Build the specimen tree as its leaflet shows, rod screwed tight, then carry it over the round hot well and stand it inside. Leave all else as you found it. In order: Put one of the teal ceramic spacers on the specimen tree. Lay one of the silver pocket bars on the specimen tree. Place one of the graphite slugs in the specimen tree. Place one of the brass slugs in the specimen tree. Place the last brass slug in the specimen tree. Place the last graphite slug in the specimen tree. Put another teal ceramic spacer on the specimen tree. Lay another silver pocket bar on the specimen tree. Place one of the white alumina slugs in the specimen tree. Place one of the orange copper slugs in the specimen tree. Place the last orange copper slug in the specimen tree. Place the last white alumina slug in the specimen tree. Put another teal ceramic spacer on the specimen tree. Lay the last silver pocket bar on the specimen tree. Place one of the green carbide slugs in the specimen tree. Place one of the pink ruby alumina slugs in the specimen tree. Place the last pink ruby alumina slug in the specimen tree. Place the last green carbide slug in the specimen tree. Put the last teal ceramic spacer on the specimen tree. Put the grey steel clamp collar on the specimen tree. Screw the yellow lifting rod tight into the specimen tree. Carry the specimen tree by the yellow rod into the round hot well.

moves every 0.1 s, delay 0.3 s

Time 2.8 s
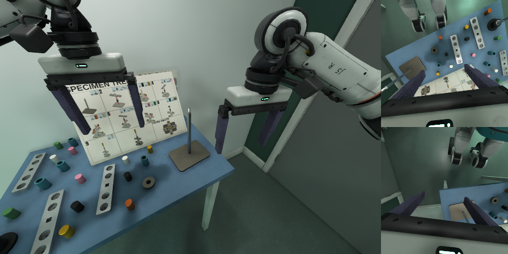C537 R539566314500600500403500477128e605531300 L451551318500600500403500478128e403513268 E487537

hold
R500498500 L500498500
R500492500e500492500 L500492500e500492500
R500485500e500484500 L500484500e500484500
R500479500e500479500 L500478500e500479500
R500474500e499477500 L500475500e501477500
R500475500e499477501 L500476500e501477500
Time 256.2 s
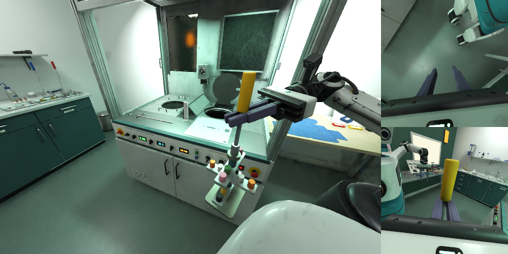C530 R526535320406527479478500598011e627545274 L422578242500600500545500411048e393507172 E457530

B530500500
B524500500
B517500500
B511500500
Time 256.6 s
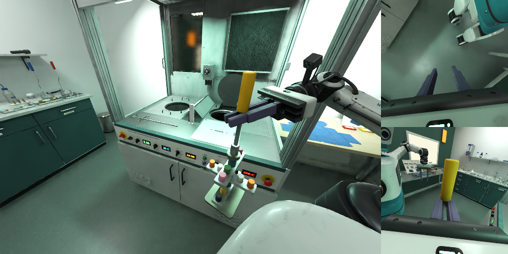C530 R526535320406527479478500598011e627545274 L422578242500600500545500411048e393507172 E457530

hold
hold
hold
hold
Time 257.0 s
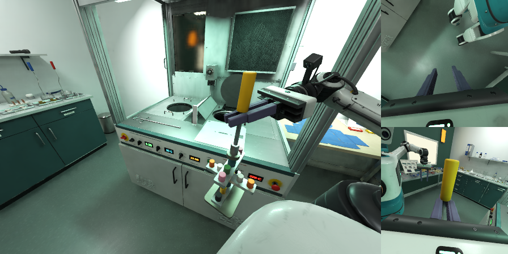C530 R526535320406526479478499598011e627545274 L422578242500600500545500411048e393507172 E457530

hold
R500495499500500499500
R501494498
hold
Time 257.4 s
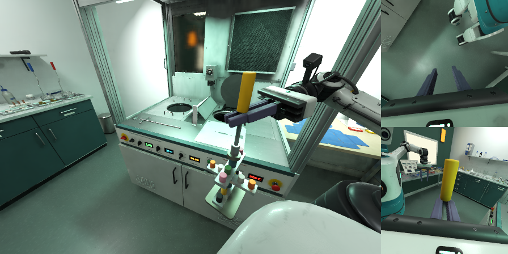C530 R526535320406527479478500598011e627545275 L422578242500600500545500411048e392507173 E457530

B501500499
B506500497
B514500493
B522500489
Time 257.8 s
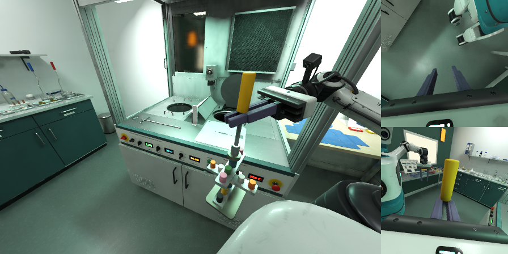C530 R526535320406527479478501598011e627545275 L422578242500600500545500411048e392507172 E457530

B530500485
B537499481
B543499478
R500494499501500499500 B548499475
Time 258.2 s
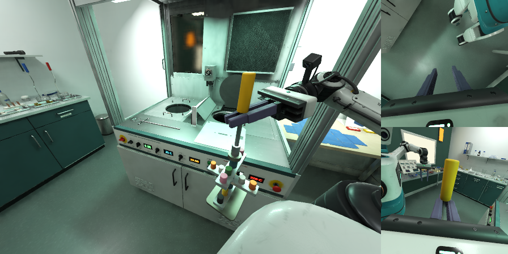C530 R526535320406528479479501598011e626545275 L422578242500600500545500411048e392507173 E457530

B554499472
B558498470
B562498468
R501494499 L500500500 B565498467
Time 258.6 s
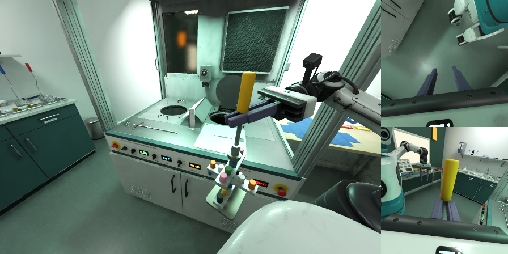C530 R526535320406528479479500598011e627545275 L422578242500600500545500411048e392507173 E457530

B567498466
B568498465
B569498464
B569497464
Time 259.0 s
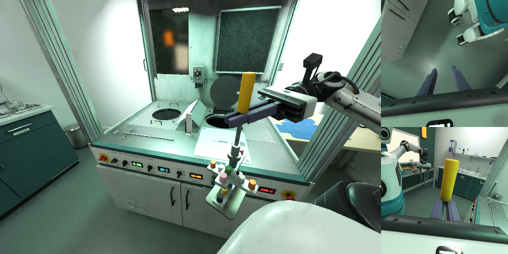C530 R526535320406527479479500598011e627545274 L422578242500600500545500411048e392507173 E457530

B567497466
B565498467
B562499468
B558499470
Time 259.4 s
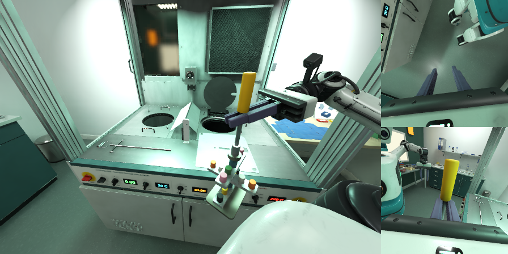C530 R526535320406528480479500598011e627545274 L422578242500600500545500411048e393506173 E457530

B553498473
B547498475
B541499478
B535500482
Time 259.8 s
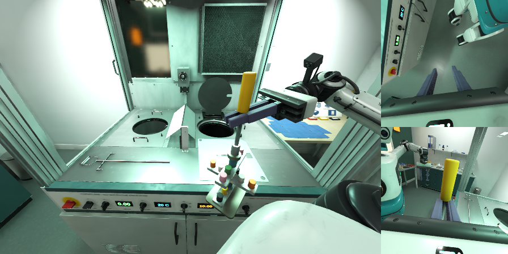C530 R526535320406528480479500598011e627545274 L422578242500600500545500411048e393506173 E457530

L500500496 B529500486
R500493497 L500500497 B522500489
L500499498 B514500493
B506500497
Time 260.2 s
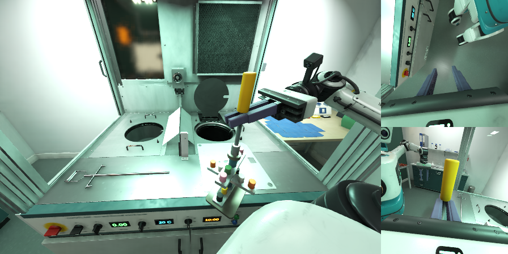C530 R526535320406528480479500598011e627545274 L422578242500600500545500411048e393506173 E457530

hold
hold
R501494497499500499500
hold
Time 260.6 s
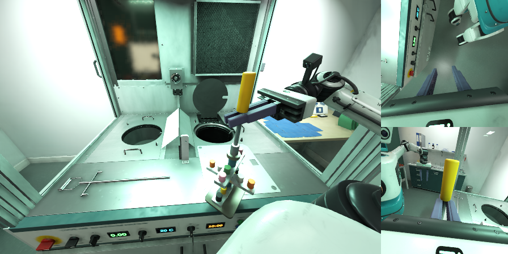C530 R526535320406527479479500598011e627545274 L422578242500600500545500411048e393507172 E457530

hold
hold
R501493498
hold
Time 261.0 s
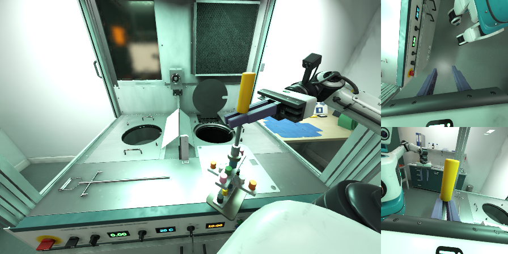C530 R526536320406528479479501598011e627545274 L422578242500600500545500411048e392507172 E457530

hold
R501494498500500499500
hold
R501491500
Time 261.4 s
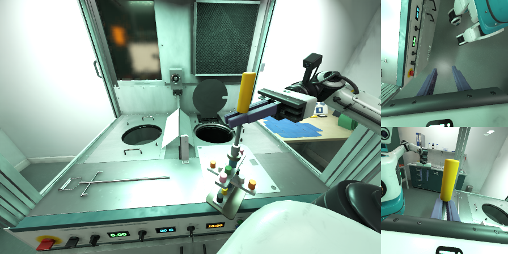C530 R526535320406528479479501598011e627545274 L422578242500600500545500411048e392507172 E457530

R501488502501501499500
R503486509501503499500
R505487516501505500500
R506488524501508500500
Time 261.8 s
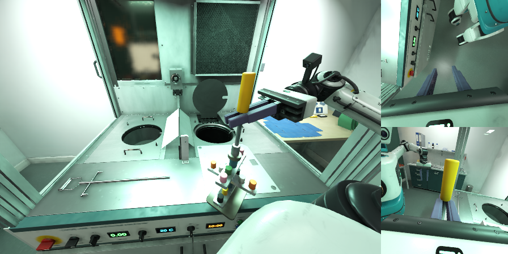C530 R526535320406528479479501598011e627544275 L422578242500600500545500411048e392507172 E457530

R507489530501510500500
R509490536501512500500
R510491541501514500500
R510492543501515500500
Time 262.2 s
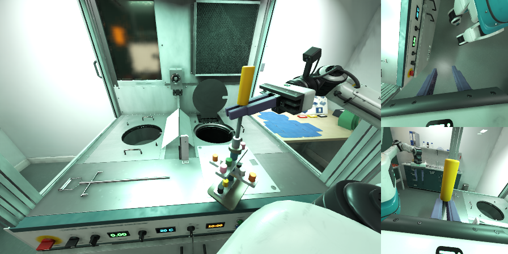C530 R528532328405528487487501599011e626543276 L422578242500600500545500411048e392507172 E457530

R510493543501515500500
R510493543501514500500
R509492544500513500500
R509492544500513499500
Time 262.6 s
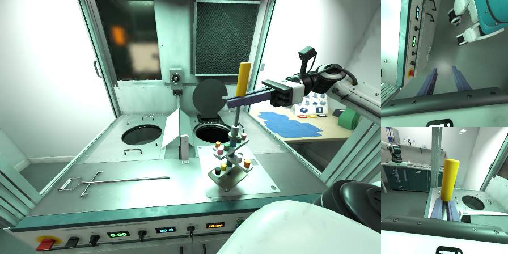C530 R532532346404528506507500600011e626541278 L422578242500600500545500411048e392507172 E457530

R509492543501513500500
R509492543502513500500
R509491544501512500500e494500518
R509491544501512500500e493500519
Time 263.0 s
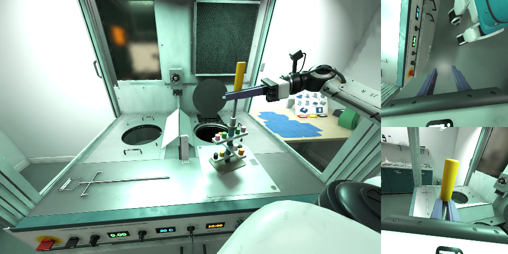C530 R536533367407528525527501596011e625538283 L422578242500600500545500411048e392507172 E457530

R508491543501512500500e492496519
R507491543501512500500e491495519
R507490543501512500500e490496519
R508489543501513500500e489495519
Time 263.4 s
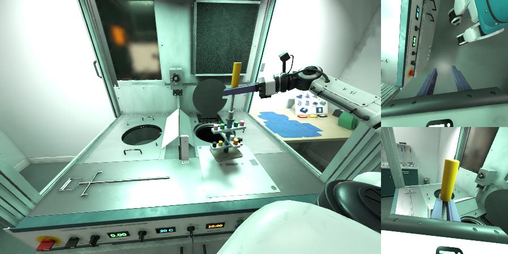C530 R540534388414527542544500590011e622538291 L422578242500600500545500411048e392507172 E457530

R508488543502513501500
R507488542502513501500
R507487542502513500500
R507487542502514500500
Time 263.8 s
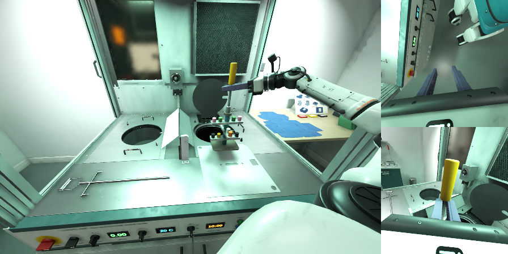C530 R543535409423527557560500580011e617535300 L422578242500600500545500411048e392507172 E457530

R507486542502515501500
R506485542503514501500
R506484542503514501500
R506484540503514501500
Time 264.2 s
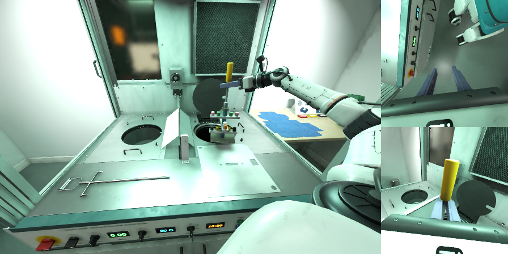C530 R545536430436527571574500567011e610536311 L422578242500600500545500411048e392506172 E457530

R505483536503512501500e468505525
R504482531502509501500e467500522
R503481526502507501500e467496520
R502482519e467493517
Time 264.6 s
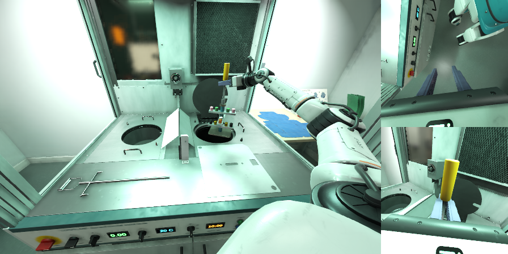C530 R548538450452526584586499550011e597541323 L422578242500600500545500411048e392506172 E457530

R501482513e470490513
R500482507501501500500e477488509
R499481502e484490506
Re491490502
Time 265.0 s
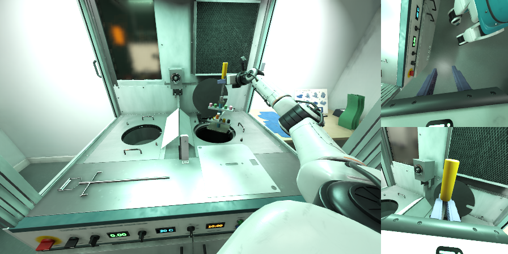C530 R550538465460525588591499541011e582541332 L422578242500600500545500411048e392506172 E457530

R498483496
hold
hold
R499485494501500500500
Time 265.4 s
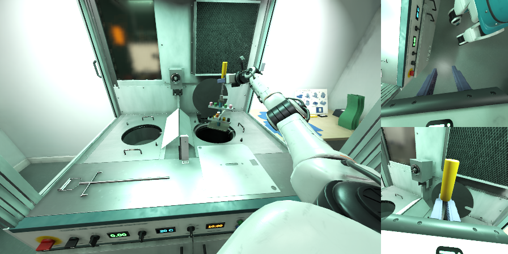C530 R550537468461525589591499541011e575539335 L422578242500600500545500411048e392507172 E457530

hold
R500486495500500500500
hold
hold
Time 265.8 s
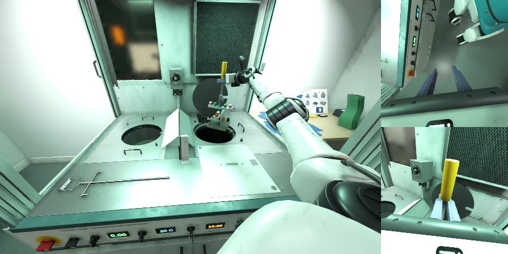C530 R550537469461525588591499541011e575539335 L422578242500600500545500411048e392507172 E457530

hold
hold
hold
hold
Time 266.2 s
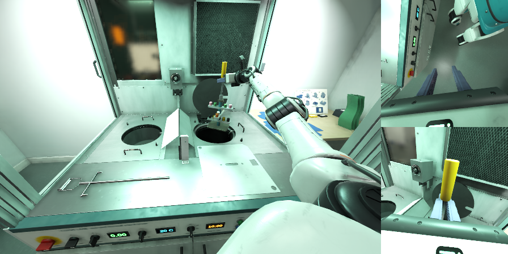C530 R550537469461526588591499541011e574538335 L422578242500600500545500411048e392507172 E457530

hold
hold
hold
hold
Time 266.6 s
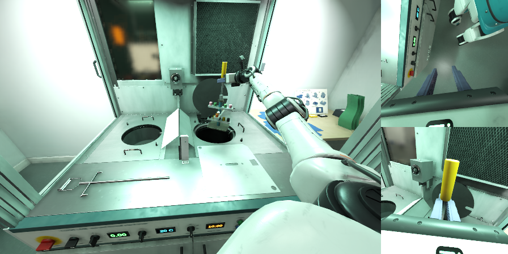C530 R550537469461526588591500541011e574538335 L422578242500600500545500411048e392507172 E457530

hold
R499491495
R496497496
R492504497
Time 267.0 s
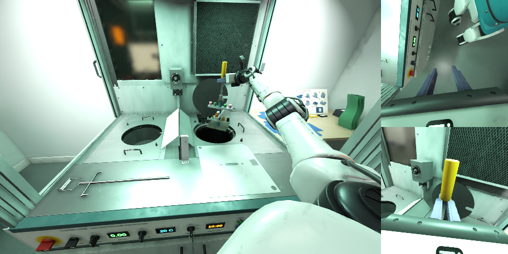C530 R550537469461526588591500541011e574538335 L422578242500600500545500411048e392507172 E457530

R488507497
R490507497
R494506496499500500500
R499510495
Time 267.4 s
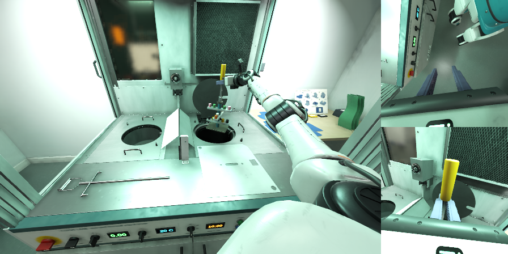C530 R548541469461525588591499541011e575541335 L422578242500600500545500411048e392507172 E457530

R502516495
R502522496
R501525497
R501524496
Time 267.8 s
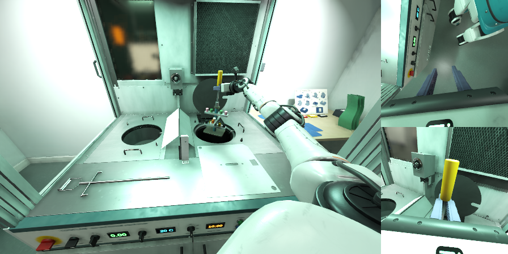C530 R545551469460525588591501541011e575546335 L422578242500600500545500411048e392507172 E457530

R501521496
R502514497
R502508497
R502500497
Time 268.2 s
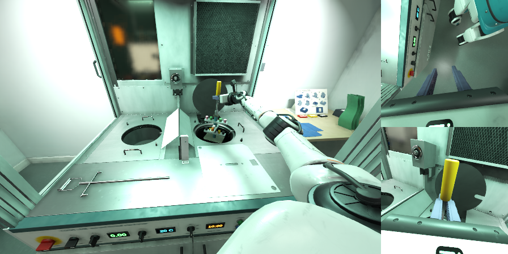C530 R544567469460525588591499541011e576553334 L422578242500600500545500411048e392507172 E457530

R502495497
hold
R501488497
hold
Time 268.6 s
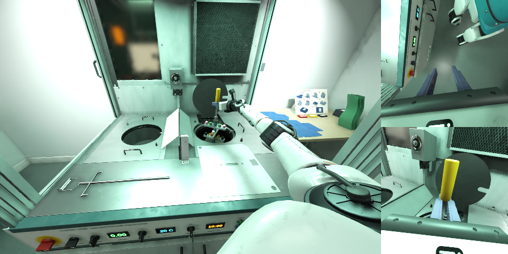C530 R545577469460525588591500541011e574557333 L422578242500600500545500411048e392507172 E457530

hold
R500488497 L500501496
R500494497e503503500 L499506496e500507500
R501501497e503510500 L499513497e500514500
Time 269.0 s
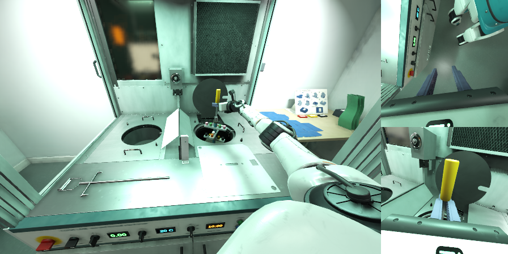C530 R545578469461526588591500541011e574557334 L422578242500600500545500411048e392507172 E457530

R501507498e502515500 L499518497e500519500
R501510498e501518500 L500523497e499522500
R500514498e500522500 L500527496e498524501
R499514498e500520500 L499526497e499523501
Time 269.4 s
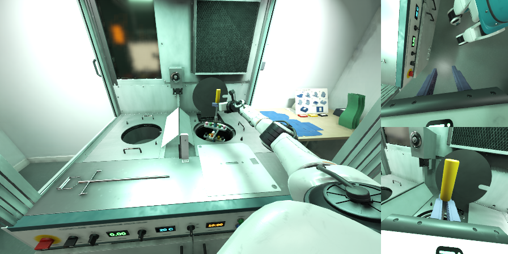C530 R545578469461526588591500541011e574557334 L422578242500600500545500411048e392507172 E457530

R500510498e501517501 L499522497e500522500
R501507498e502517500 L500520497e500522500
R501507497e502518500 L500521496e500522500
R500509498e502519500 L499522496e500522500
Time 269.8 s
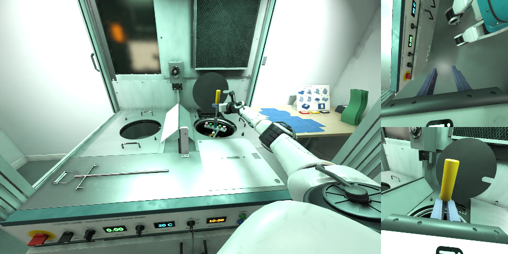C530 R545579469461525588591499541011e574558333 L422580242500600500545500411048e392507172 E457530

R500510498e501519500 L499522497e500522500
R500509498e501518500 L500521497e500522500
R500508498e501517501 L500520497e500521500
R501504498e503516500 L499517497e501520500
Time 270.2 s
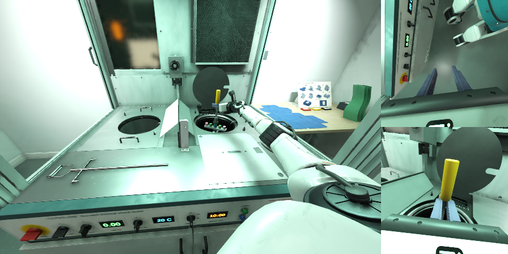C530 R545579469461525588591500541011e574558333 L422579242500600500545500411048e392507172 E457530

R501498498e504512500 L499512497e501516499
R500491498502500501500e499506501 L500505497e501509500
R500486498e498499501 Le500501500
Re500496501
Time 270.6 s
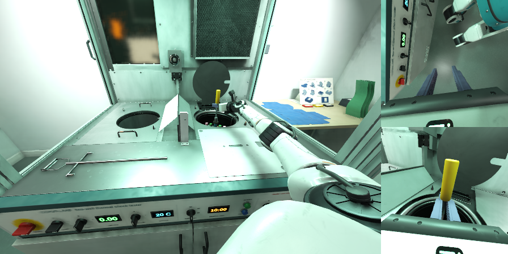C530 R545579469461527588591500541011e574557334 L422579242500600500545500411048e392507172 E457530

hold
hold
hold
R502489498
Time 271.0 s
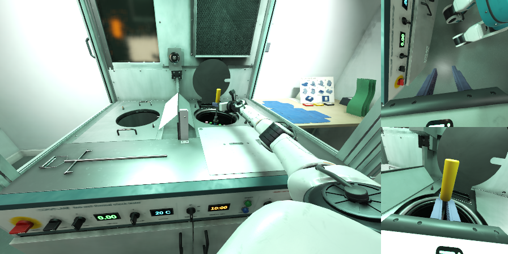C530 R545577469460525588591500541011e574558334 L422578242500600500545500411048e392506172 E457530

R503494498
R502499498
R501499498
R501496498
